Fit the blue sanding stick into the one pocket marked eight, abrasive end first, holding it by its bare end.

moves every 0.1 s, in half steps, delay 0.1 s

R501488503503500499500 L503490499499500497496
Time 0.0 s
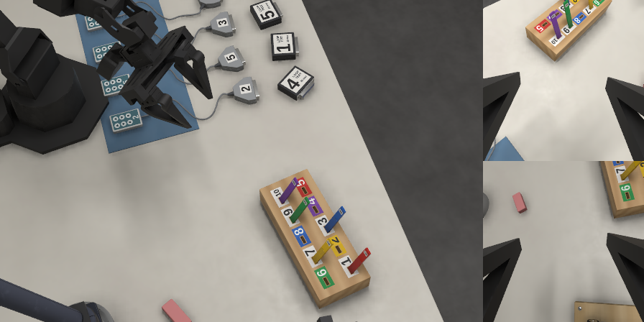C560 R503764336463577552590517540066 L466758425555574461461481410066

L513490492493500493500
L527490480483498486496
L549494465474494478500
L568502454468490472497
L582508446471482467500
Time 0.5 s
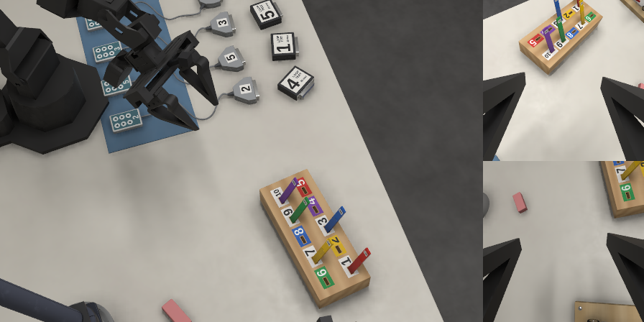C560 R503764336463577552590517540066 L470757422560566455460476412055

L592512438475474465496
L586512441483470468500
L572514451494472477500
L558510461501474484500
L553502465503474488496
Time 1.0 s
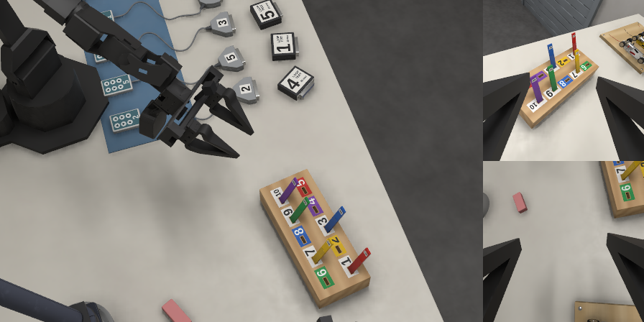C560 R503764336463577552590517540066 L485760411578546458467473409051

L556502465504468491500
L564504460507462493496
L569506456514458493500
L569510456517456496497
L564512456518454502500
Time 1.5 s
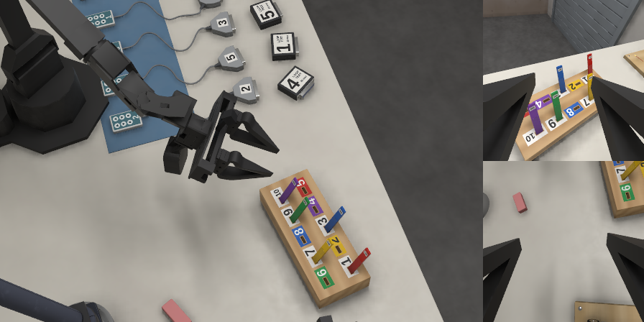C560 R503764336463577552590517540066 L497763405588544480487482402040

L560512458516454505500
L558512459514454511500
L555512459509454515500
L550514459506454520500
L548514459502456523500
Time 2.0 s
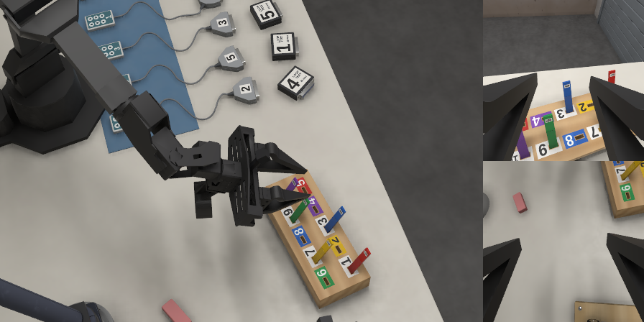C560 R503764336463577552590517540066 L508767398585551512518494402040

L544514462498460525500
L540512464495466526500
L532506473494474520500
L520500484494484513500
L513492494
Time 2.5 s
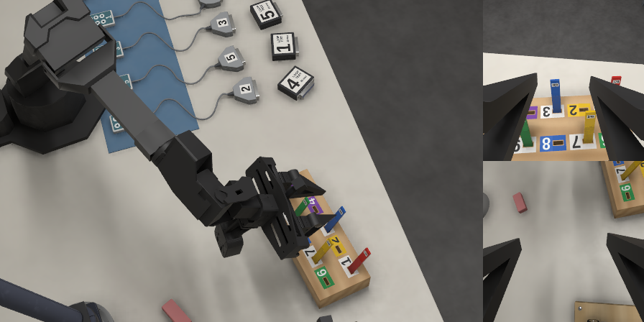C560 R503764336463577552590517540066 L515773392570564531540501409040

hold
hold
hold
L506484502498500496484
L507498507495496497500
L510518514492494497500
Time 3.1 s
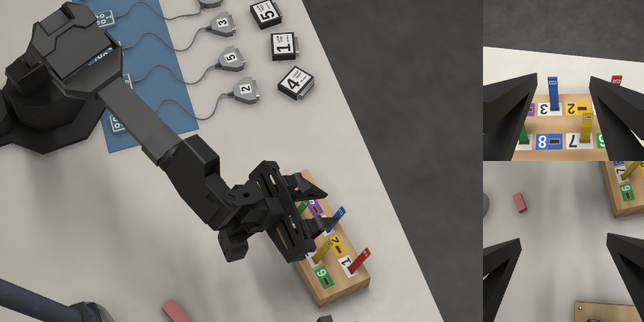C560 R503764336463577552590517540066 L515773391568566532542501409040

L514540523491492496500
L517556530489492498500
L526554526492494497500
L535546523493496496500
L535538516
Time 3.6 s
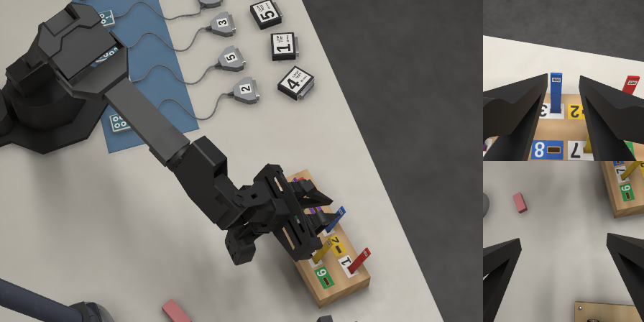C560 R503764336463577552590517540066 L518781394567567532547495412024

L530528512
L521514509
hold
hold
hold
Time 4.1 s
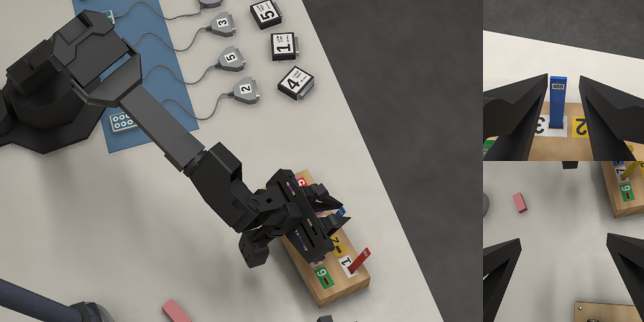C560 R503764336463577552590517540066 L522789397567567532547494412024

hold
L506484502
L504484505499498497500
L505484508
hold
L503484507
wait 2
L502484504499500497476
hold
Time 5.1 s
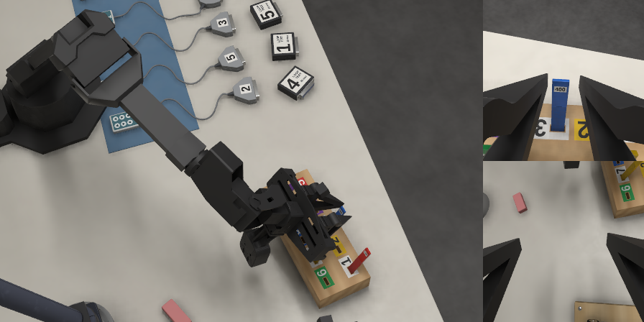C560 R503764336463577552590517540066 L522789397567567532548494412024

hold
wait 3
L504470500496500495500
L508450495494500491500
L514430497492500490500
L520410499
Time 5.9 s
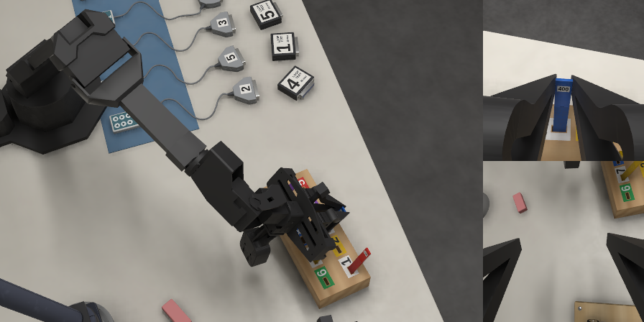C560 R503764336463577552590517540066 L522789398566567532548495412011

L528392504490500489500
L533380507
L531376508
L523374508
L516384505
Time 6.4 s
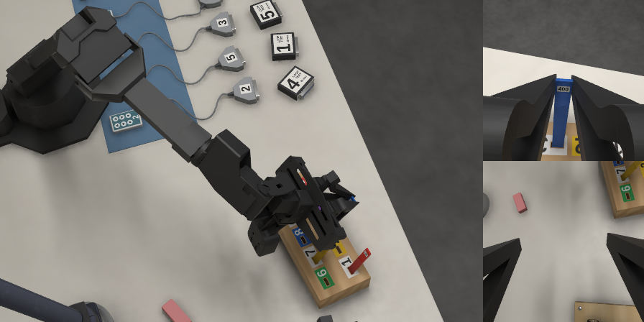C560 R503764336463577552590517540066 L526782399566568532547495412011

L511400502492498487500
hold
hold
hold
L488438492487496487500
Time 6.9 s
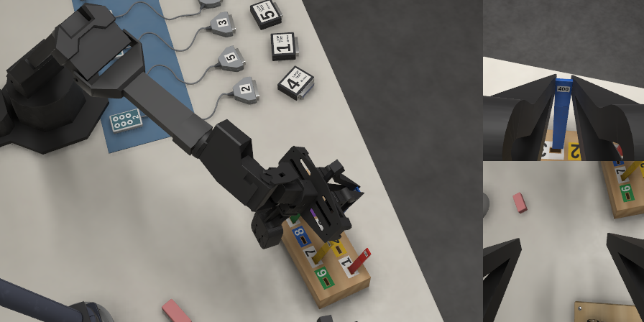C560 R503764336463577552590517540066 L527776399567567532548494412011

L472444484480494483500
L451448476474488481500
L439452473471488479500
L441450474473488480500
L453450481476490482500
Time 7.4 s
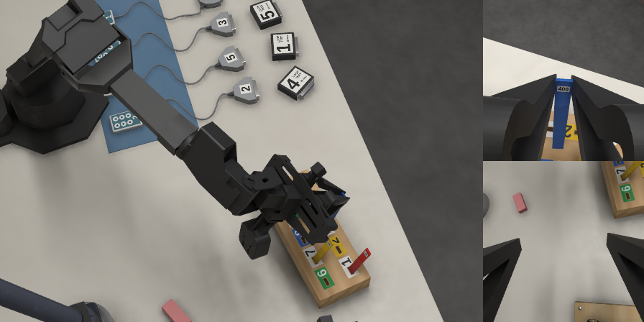C560 R503764336463577552590517540066 L520777397568567530554482418011

L470452495482492484500
L486458510
L496460514
L500460514
hold
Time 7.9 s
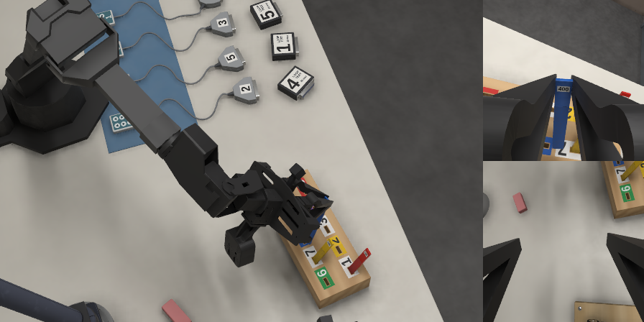C560 R503764336463577552590517540066 L515778396569566529557474422011

hold
hold
hold
L497460508491498492500
L492468512
L491470513
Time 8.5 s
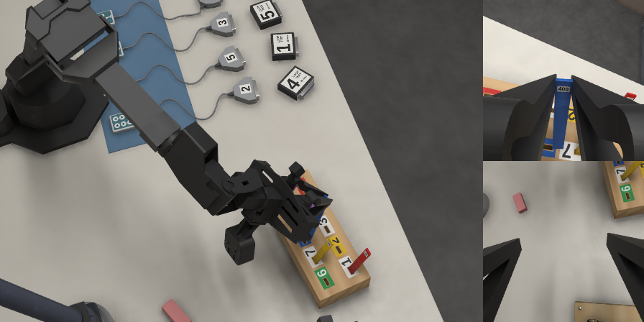C560 R503764336463577552590517540066 L515779397569566529557474422011

L494468513
L498462511
L500458507
L500458507
L501462506
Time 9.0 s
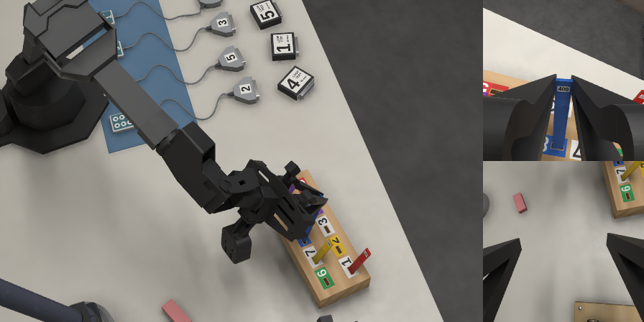C560 R503764336463577552590517540066 L513782399569566529557474423011

L501480506498500496500
L502496504501500498500
L502500497509504501500
L503500488518508502500
L504500479527510503500
L503498469528512504500
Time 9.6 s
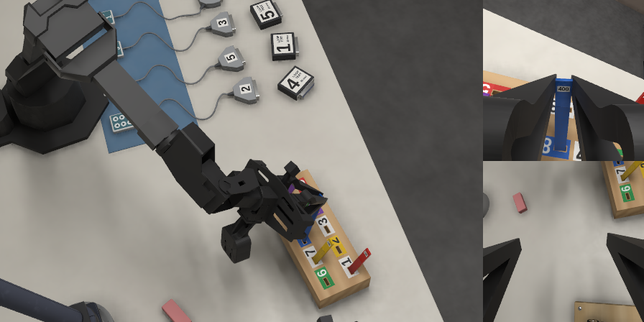C560 R503764336463577552590517540066 L513782400569566530557476421011

L500500467527514506500
L500502467523514508500
L497504472516510508500
hold
hold
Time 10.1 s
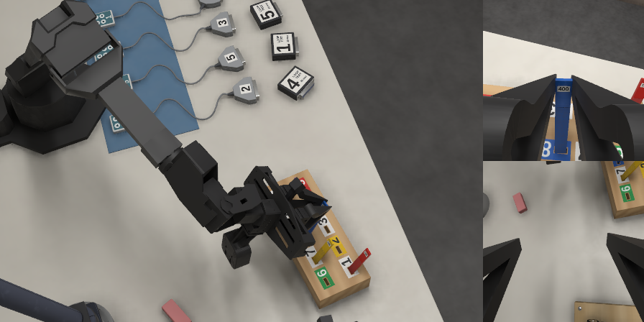C560 R503764336463577552590517540066 L515782396570562536551492414011

hold
L497482491497502498500
L499460497492500495500
L502444501480496490500
L503430502469492489500
L505418503459488486500
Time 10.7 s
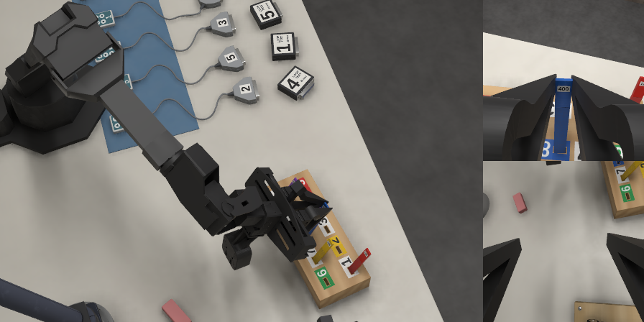C560 R503764336463577552590517540066 L515781396570562536551491415011

L507412504458488485500
L506422506465490487500
hold
hold
hold
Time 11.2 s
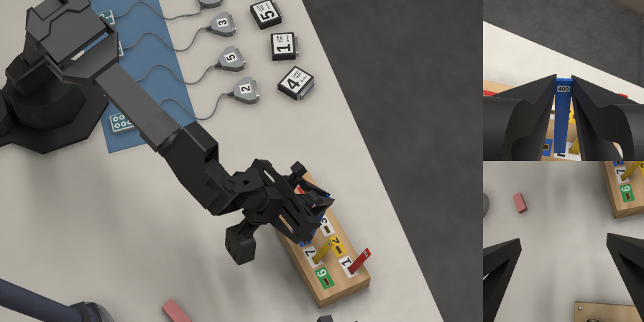C560 R503764336463577552590517540066 L516776396570566528556475421011

hold
L499476497500502493500
L498498492505504492500
L498506489508506491500
L496506488508506491500
L497490501504504491500
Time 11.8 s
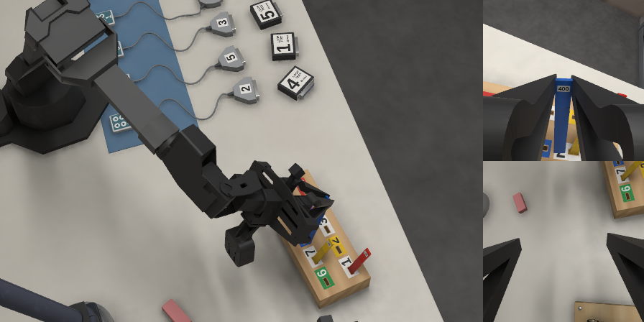C560 R503764336463577552590517540066 L515777395572563529555475420011

L500466512498502489500
L502460516495500490500
L502454516492500490500
L502448511
hold
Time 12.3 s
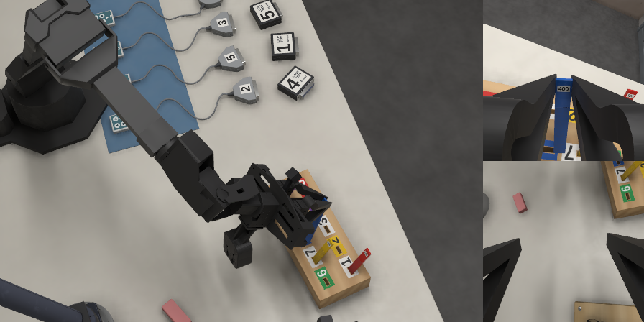C560 R503764336463577552590517540066 L515779397573562530554475419011

hold
hold
L501454506
L500458507492498490500
L502460508
hold
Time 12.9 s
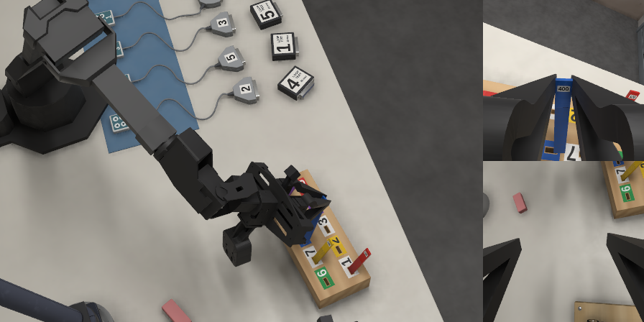C560 R503764336463577552590517540066 L514780398573562530554475420011

L503456507
hold
hold
L503452502
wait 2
L503454502
L502456504
L501460506
